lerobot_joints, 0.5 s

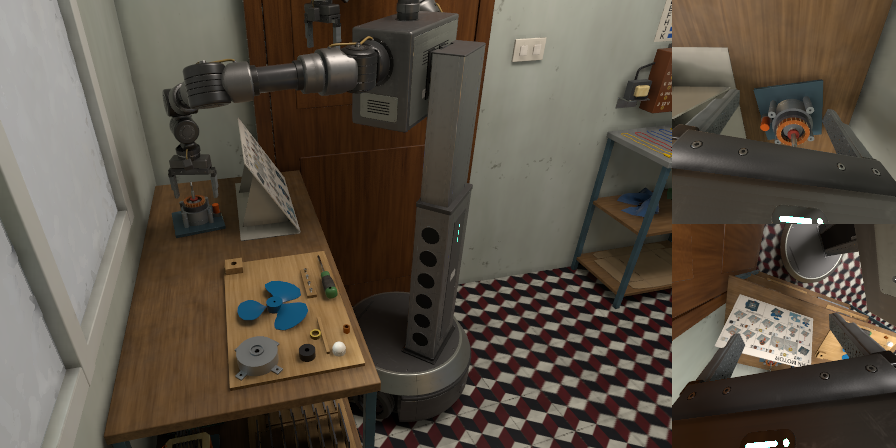R joints 145 -2 -92 109 -61 50 137, 311 46 534, -1 0 -100, -97 24 1, 110. L joints 92 55 -115 87 -68 2 63, 510 478 158, 0 0 -100, 85 52 0, 108. Torso joints 850. Base. Camera -556 1379 842, 45 -73 -52, -85 -52 -2
{"right_j1.pos": 144.6, "right_j2.pos": -2.2, "right_j3.pos": -92.0, "right_j4.pos": 108.9, "right_j5.pos": -61.4, "right_j6.pos": 49.6, "right_j7.pos": 137.3, "right_grip.pos": 100, "left_j1.pos": 92.3, "left_j2.pos": 55.5, "left_j3.pos": -114.6, "left_j4.pos": 86.9, "left_j5.pos": -67.6, "left_j6.pos": 2.3, "left_j7.pos": 62.9, "left_grip.pos": 98, "t1.pos": 849.9, "forward.pos": 0.0, "left.pos": 0.0, "turn_left.pos": 0.0}

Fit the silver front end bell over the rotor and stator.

{"right_j1.pos": 144.8, "right_j2.pos": -2.2, "right_j3.pos": -91.9, "right_j4.pos": 108.7, "right_j5.pos": -61.4, "right_j6.pos": 49.8, "right_j7.pos": 137.2, "right_grip.pos": 100, "left_j1.pos": 87.8, "left_j2.pos": 69.0, "left_j3.pos": -119.9, "left_j4.pos": 94.4, "left_j5.pos": -58.1, "left_j6.pos": -3.2, "left_j7.pos": 58.2, "left_grip.pos": 98, "t1.pos": 848.4, "forward.pos": 0.0, "left.pos": 0.0, "turn_left.pos": 0.0}
